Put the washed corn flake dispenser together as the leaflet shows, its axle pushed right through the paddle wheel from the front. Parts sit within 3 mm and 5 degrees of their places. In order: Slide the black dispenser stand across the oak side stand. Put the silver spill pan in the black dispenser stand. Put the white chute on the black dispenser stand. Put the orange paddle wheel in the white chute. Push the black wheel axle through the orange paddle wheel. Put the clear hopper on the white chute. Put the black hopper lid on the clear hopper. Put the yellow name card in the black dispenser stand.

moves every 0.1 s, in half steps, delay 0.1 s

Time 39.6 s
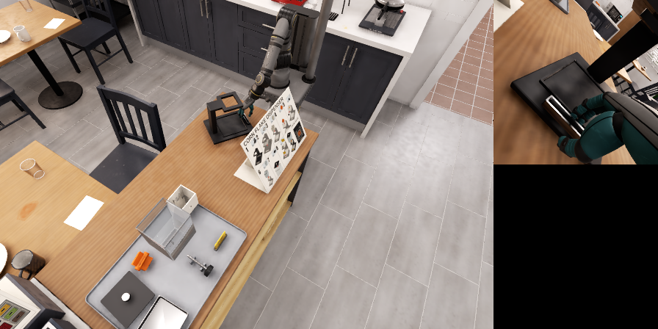C555 R508769521506600499409505458028t515524604i521565606m506564606e555668587

R498496496t498497500i497488497
R498486489i498488498m498494499
R499470487t499499500i499487498m499494499
R499458490
R501454496i500490498m500496500
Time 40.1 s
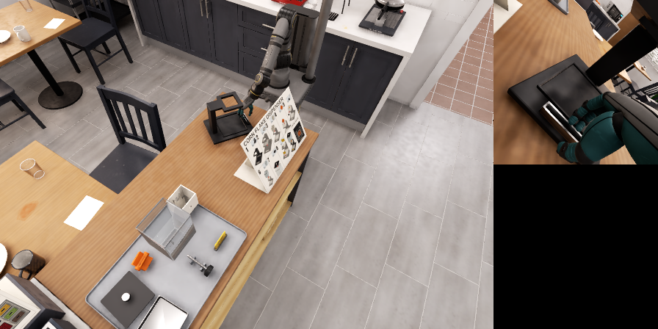C555 R507766520506600500409505458023t513521604i519554604m504558604e554668588

R499458497i500498500m501500501
R498472499i501505502
Ri501507502
hold
hold
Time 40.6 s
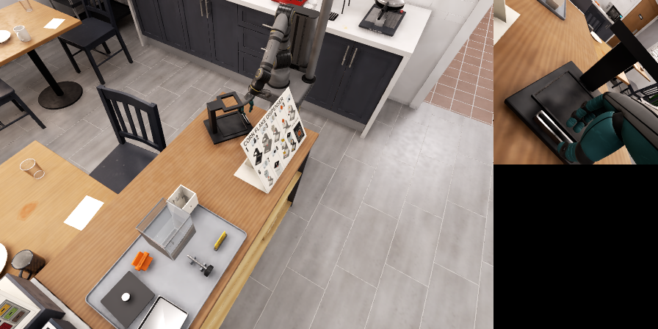C555 R507760519506600500409506458024t513521604i520557605m505558605e553668592

hold
R510474492500490500500t500501500
R523448484500478500500t500509498i500496499m500496499
R535418473499466502500t500502500i500498500m500498500
R542402465501460503500t500506499i500497500m500497500
R545392458501456503500t501516495i499492498m500492497
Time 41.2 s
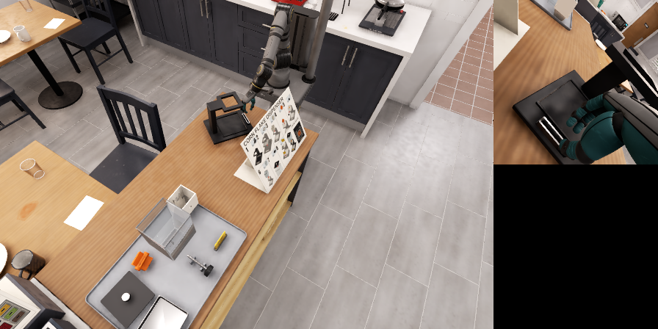C555 R511751516505600500416505447018t513525604i520555605m505556605e551667600

R545388453500454500500t500501500i500499500m500499500
R543386449500452500500t501508498i499495499m500495499
R541386448500452500500t499490503i501504501m500504502
R541384445499452502500
R540384443499454502500i501504501
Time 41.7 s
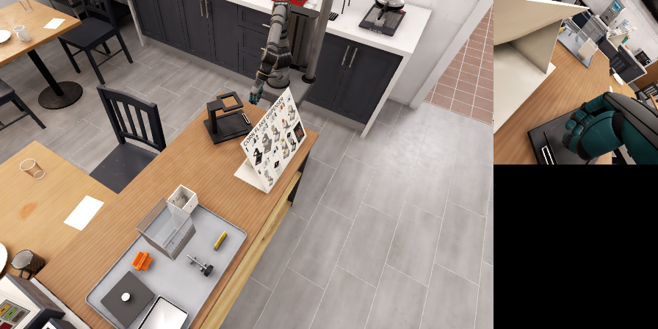C555 R521727506503600502438504421009t513530603i520552604m505552604e549667603

R538386439499454502500
R537388436499454502500
R534388434497452501500
R536388430497452501500
R537388426497452501500
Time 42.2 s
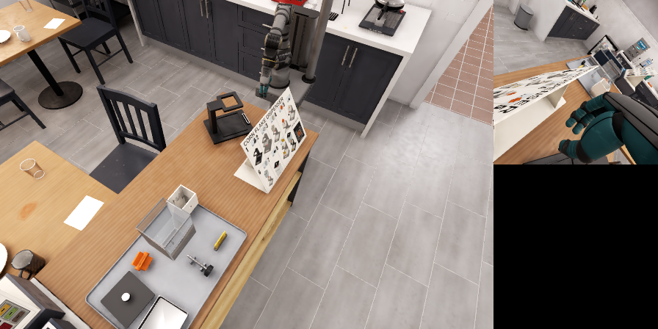C555 R529702493502600502468503405018t513524604i520554605m505555605e555668590

R541400424497452501500
R543444428497452501500
R541498441497452501500
R529556474497454501500
R517592504498456499500
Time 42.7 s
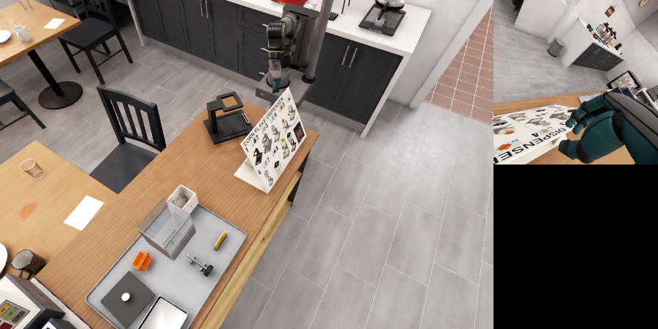C555 R538689478500600501503501400018t513524604i520554605m505555605e558674571

R508598524498464499500
R503584528498472499500
R500552519498482499500
R498524511
R498506503500498500500
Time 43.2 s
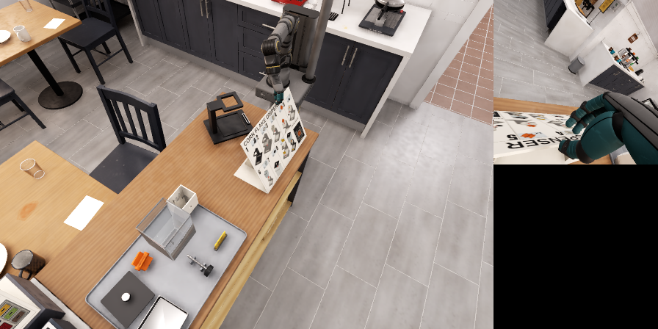C555 R540706481500600500526500403018t513524604i520554605m505555605e557671579

hold
hold
hold
R497494501
R497482501e504482498
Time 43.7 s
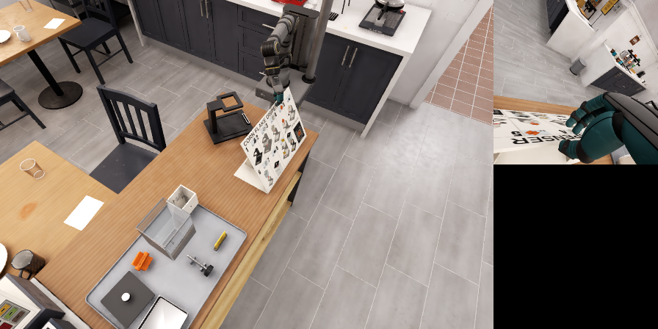C555 R540706482500600500526500403018t513524604i520554605m505555605e557671579

R497464501e504464498
R498450499e504450498
R497450501e501448498
R498460499e500458500
hold
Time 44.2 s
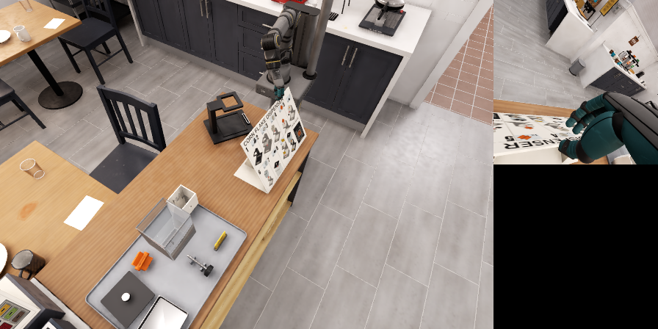C555 R539698482500600500526500403018t513524604i520554605m505555605e557662579

hold
hold
R499498502
B500503500
B499511499
B498521499
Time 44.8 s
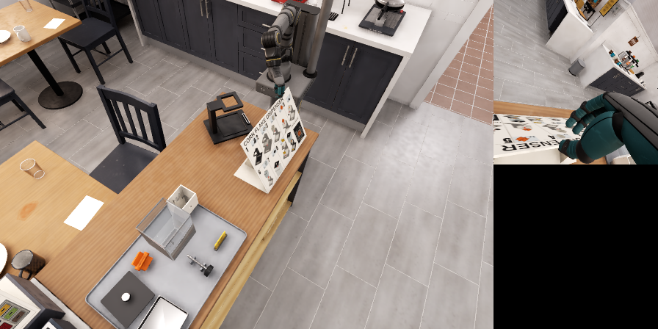C555 R540696482500600500526500403018t513524604i520554605m505555605e559661578

B498532499
B498541498
B497549497
B496555497
B496561497
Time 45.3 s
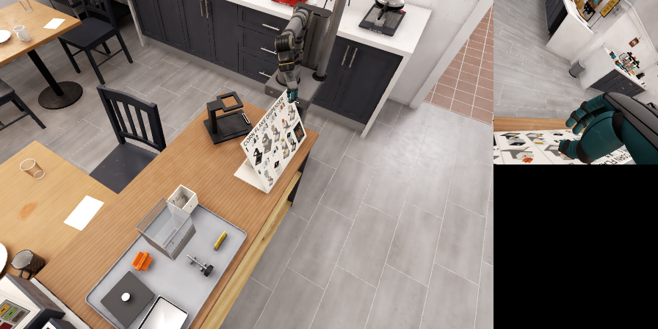C555 R557697473500600500525500403018t513524604i520554605m505555605e579661568

B496566497
B496569497
B495570497
B495569497
B496567497
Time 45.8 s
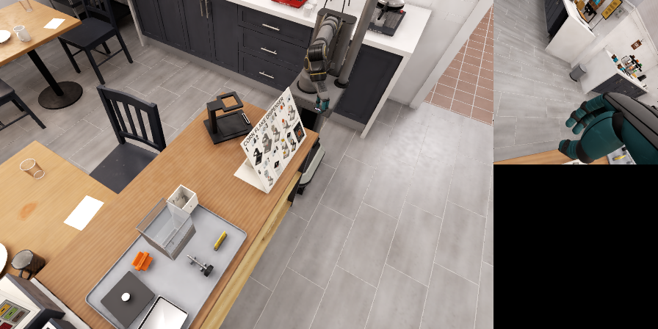C555 R588697457500600500524500403018t513524604i520554605m505555605e611661552

B496563497
B496558497
B497551497
B498544498
B498535498
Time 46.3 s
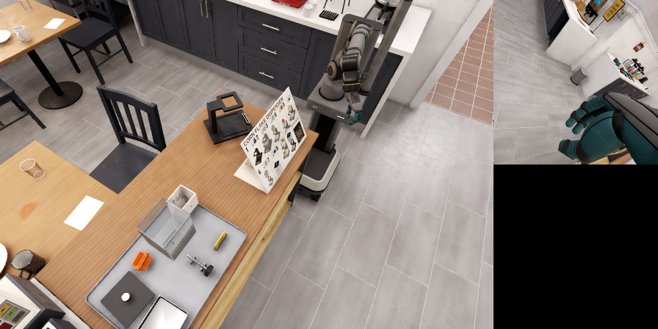C555 R615697443500600500523500403018t513524604i520554605m505555605e637661538

B498525499
B499515499
hold
B500503496
B500506489
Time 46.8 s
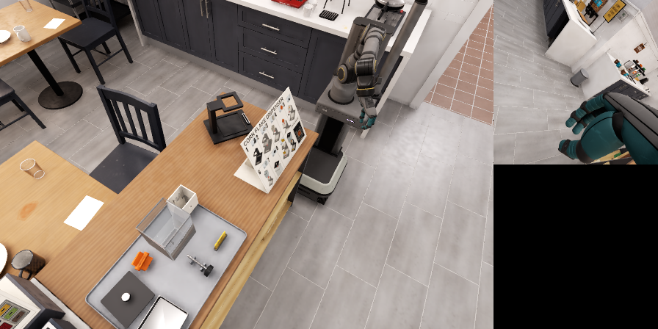C555 R622697438500600500523500403018t513524604i520554605m505555605e643661535

B500511482
B500516475
B500520468
B501523462
B501527456
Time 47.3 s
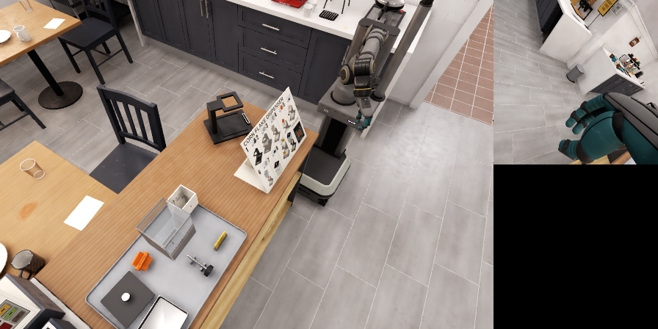C555 R617696437500600500514500401018t513524604i520554605m505555605e647661531

B501531450
B502535444
B503538438
B503541433
B502543430
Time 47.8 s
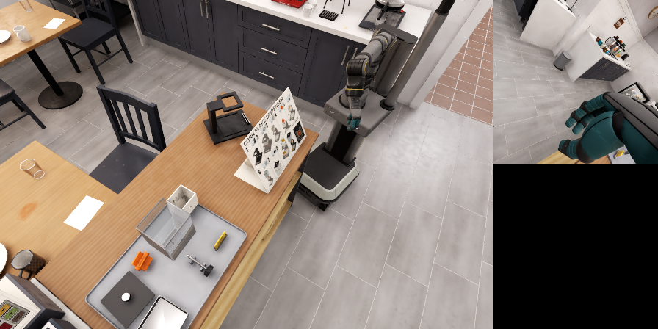C555 R606696436500600500493500400018t513524604i520554605m505555605e654661521

B503545426
B503548422
B504550419
B504551417
B504552416
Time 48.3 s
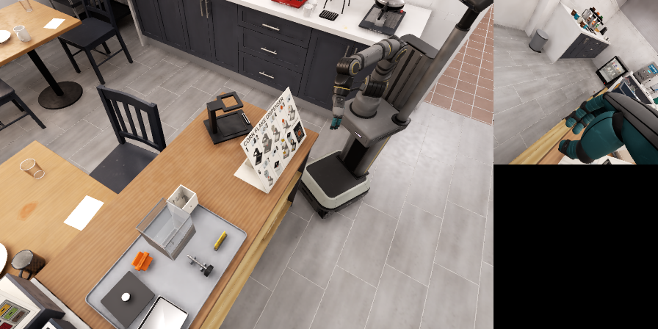C555 R589696438500600500466500406018t513524604i520554605m505555605e660661505

B504552415
B504553414
B504553413
B504552414
B504552416
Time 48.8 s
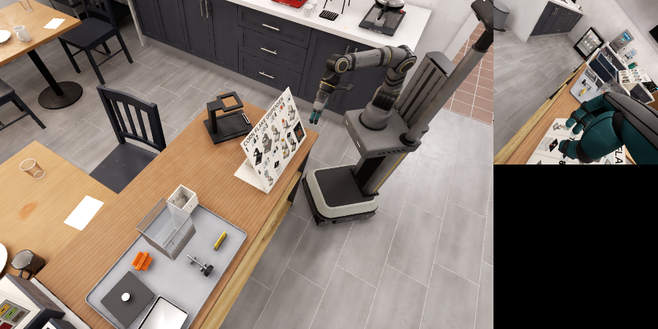C555 R573696446500600500438500422018t513524604i520554605m505555605e661661488

B504551418
B504549420
B504547422
B503545426
B503543430
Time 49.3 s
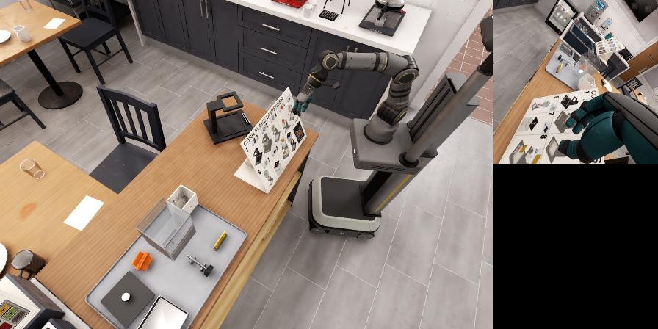C555 R560696457500600500417500444018t513524604i520554605m505555605e656661472

B502541434
B502538439
B502534445
B502530450
B501526456
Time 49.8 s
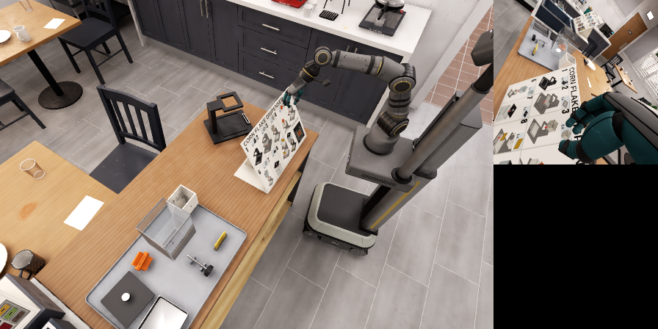C555 R552697468500600500407500464018t513524604i520554605m505555605e650661461

B500523463
B500519469
B501515476
B501511483
B500506490
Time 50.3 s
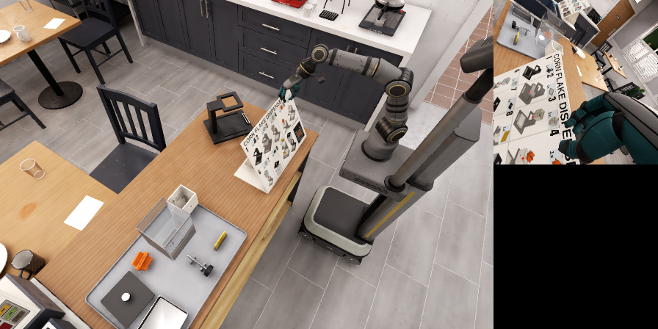C555 R550697475500600500403500475018t513524604i520554605m505555605e646661456

hold
hold
hold
hold
B500501500
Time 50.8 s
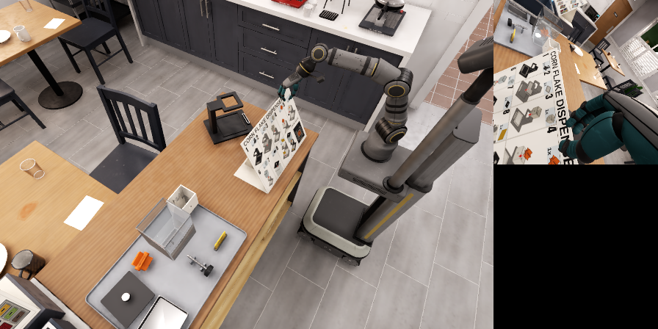C555 R550697476500600500403500476018t513524604i520554605m505555605e646661456

B500505500
B501511500
B501519500
B501526500
B502533500
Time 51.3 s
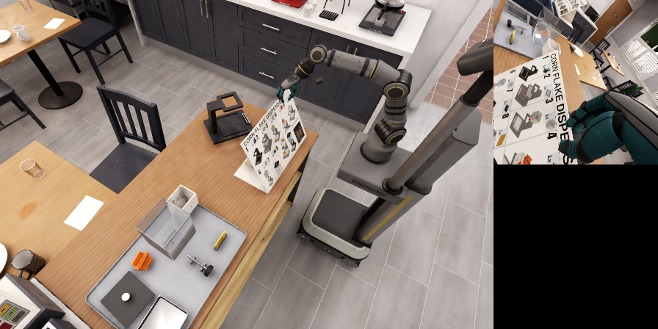C555 R546696471500600500403500476018t513524604i520554605m505555605e642661450

B502539500
B503546500
B503551500
B503556500
B503561500
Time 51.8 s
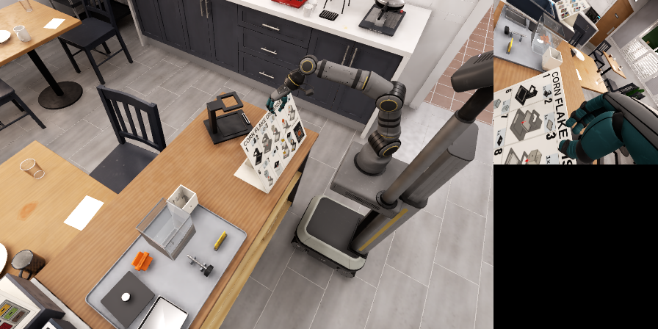C555 R533697452500600500403500476018t513524604i520554605m505555605e628661429

B504565500
B504568500
B504570500
B504572501
B504573501
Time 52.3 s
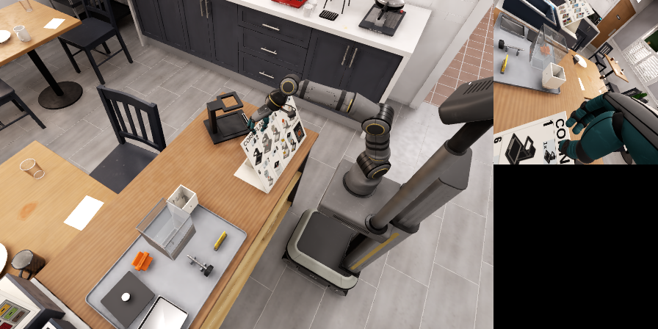C555 R513696422500600500403500476018t513524604i520554605m505555605e607661399

B504574500
B504573500
B503572500
B503570500
B504567500
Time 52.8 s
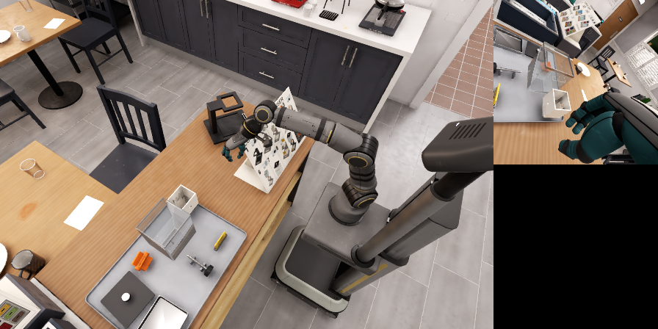C555 R491697389500600500403500476018t513524604i520554605m505555605e586661367

B504563500
B503560500
B503555500
B503550500
B503544500
